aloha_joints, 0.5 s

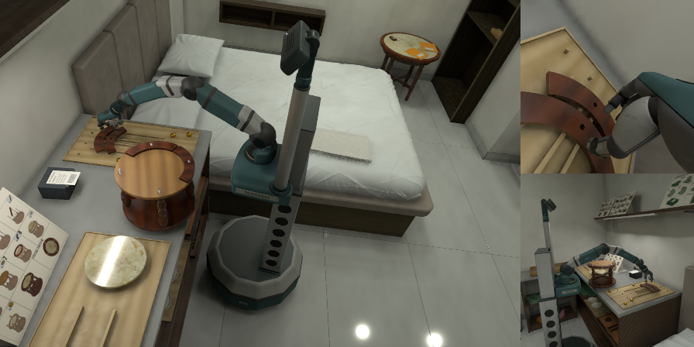R joints 4 59 61 22 -15, 807 -51 861, 2 -16 -99, 99 13 0, 28, tips 15 17 124, 15 77 125, 6 44 75. Torso joints 591. Base. Camera -72 1194 2048, 7 -70 -71, -97 -20 11
[0.077, 1.030, 1.072, 0.381, -0.258, 0.30, 0.015, 0.017, 0.124, 0.015, 0.077, 0.125, 0.006, 0.044, 0.075, 0.591, 0.000, 0.000, 0.000]

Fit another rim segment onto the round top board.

[0.075, 1.047, 1.072, 0.363, -0.256, 0.30, 0.015, 0.016, 0.124, 0.015, 0.077, 0.125, 0.006, 0.044, 0.075, 0.591, 0.000, 0.000, 0.000]
